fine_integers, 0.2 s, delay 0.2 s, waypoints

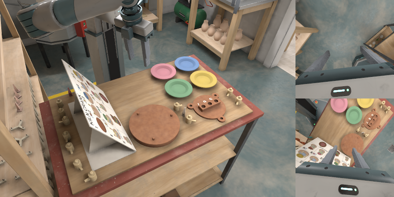R 573 -397 1166, -1 15 -99, 100 6 0, 63. L 512 732 986, 0 0 -100, 50 -86 0, 128. Base. Camera 1039 -910 1640, -45 55 -70, 77 63 -1
57314,-39721,116596,-20780,-21962,-1541,6301,51225,73241,98622,30329,8166,-4,12800,0,0,0

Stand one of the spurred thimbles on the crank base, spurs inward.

59125,-53656,116449,-25223,-16689,-2396,4901,51203,73234,98642,30377,8045,57,12800,0,0,5
